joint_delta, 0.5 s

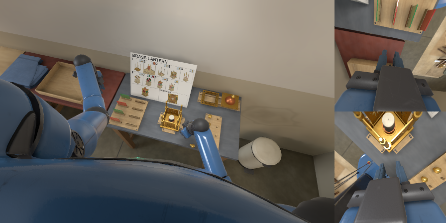R joints -29 -6 99 9 -77 -28, 399 -4 103, 18 26 -95, 83 -56 0, 32. L joints 38 30 67 0 -96 -128, 500 543 176, 0 0 -100, -100 0 0, 22. Torso joints 815. Base. Camera 91 17 940, 43 11 -89, 26 -97 0

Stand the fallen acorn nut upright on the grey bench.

R672392529646545146509 L500501498500501500500 B500500500
